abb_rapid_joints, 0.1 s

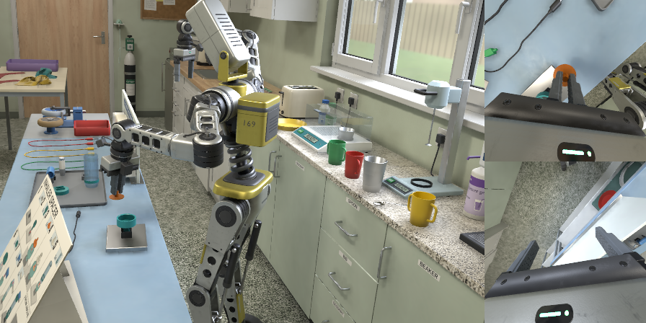R joints 151 49 -123 105 130 -98 47, 363 -239 1250, 0 0 -100, 0 100 0, 110. L joints 105 124 -107 131 -96 80 -12, 236 441 988, 20 -8 -98, -35 -94 0, 12. Torso joints 474. Base. Camera -654 1704 1595, 33 -89 -31, -93 -37 6
T_ROB_R: MoveAbsJ [151.2,49.1,-122.5,104.6,129.6,-98.3,47.2], vmax, fine, tool0;
T_ROB_R: g_MoveTo 110.0;
T_ROB_L: MoveAbsJ [104.7,123.8,-106.7,131.2,-96.2,80.0,-12.5], vmax, fine, tool0;
T_ROB_L: g_MoveTo 11.9;
Set_torso [474.5];
Set_base [0.0,0.0,0.0];

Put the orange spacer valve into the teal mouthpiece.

T_ROB_R: MoveAbsJ [151.2,49.1,-122.6,104.7,129.5,-98.2,47.2], vmax, fine, tool0;
T_ROB_L: MoveAbsJ [103.6,133.1,-100.8,128.0,-92.5,84.3,-25.4], vmax, fine, tool0;
T_ROB_L: g_MoveTo 8.0;
Set_base [0.1,-0.1,0.0];
